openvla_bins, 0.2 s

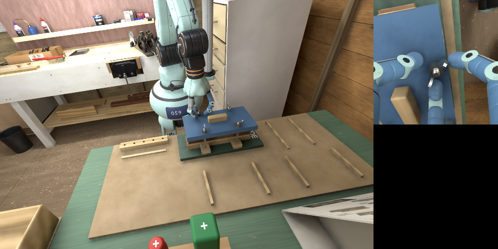R 47 -47 688, 11 79 61, 53 -56 63, 33, tips 0 -25 146, 21 12 147, -21 12 146. Base. Camera 522, -11 -79 -61

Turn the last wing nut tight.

128 128 128 128 128 128 45 128 131 128 125 125 128 132 126 128 128 128 128
